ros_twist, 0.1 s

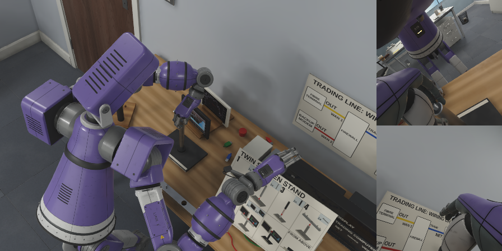R 354 -555 1147, 79 -22 -57, 47 -40 79, 96, tips 15 -12 123, 21 106 124, 4 106 125, -12 107 122. L 432 -104 983, 0 0 -100, 99 -16 0, 22, tips 13 -29 124, 24 -66 125, 6 -66 125, -10 -43 56. Base. Camera -532 -695 2320, 55 32 -77, 54 -84 3

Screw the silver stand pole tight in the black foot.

right_twist: {linear: {x: 0.000, y: 0.000, z: 0.000}, angular: {x: 0.00, y: 0.00, z: 0.00}}
right_gripper: {position: 0.096}
right_thumb: {thumb_x: 0.000, thumb_y: 0.000, thumb_z: 0.000}
right_index: {index_x: 0.000, index_y: 0.000, index_z: 0.000}
right_middle: {middle_x: 0.000, middle_y: 0.000, middle_z: 0.000}
right_ring: {ring_x: 0.000, ring_y: 0.000, ring_z: 0.000}
left_twist: {linear: {x: 0.000, y: 0.000, z: 0.000}, angular: {x: 0.00, y: 0.00, z: 0.44}}
left_gripper: {position: 0.024}
left_thumb: {thumb_x: 0.004, thumb_y: 0.012, thumb_z: 0.000}
left_index: {index_x: 0.000, index_y: 0.000, index_z: 0.000}
left_middle: {middle_x: 0.000, middle_y: -0.013, middle_z: 0.000}
left_ring: {ring_x: 0.000, ring_y: 0.005, ring_z: 0.025}
cmd_vel: {linear: {x: 0.000, y: 0.000}, angular: {z: 0.00}}
